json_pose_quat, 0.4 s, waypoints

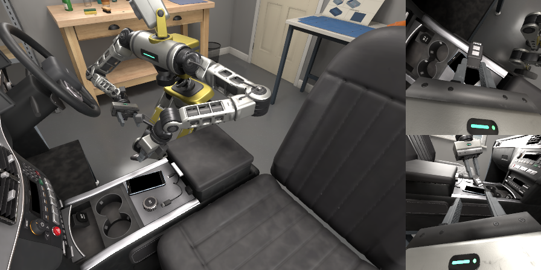R 312 80 166, 36 93 -9, 87 -30 39, 56. L 390 277 164, 28 -46 -84, -96 -15 -24, 29. Base. Camera 685 804 751, -58 -50 -65, -66 75 2
{"right": {"position": [0.312, 0.080, 0.166], "rotation": [0.262, -0.517, -0.528, -0.621], "gripper": 0.056}, "left": {"position": [0.390, 0.277, 0.164], "rotation": [0.076, 0.708, -0.648, 0.269], "gripper": 0.029}, "base": [0.000, 0.000, 0.000]}

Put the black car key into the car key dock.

{"left": {"position": [0.341, 0.176, 0.177], "rotation": [0.132, 0.503, -0.793, 0.319], "gripper": 0.000}}
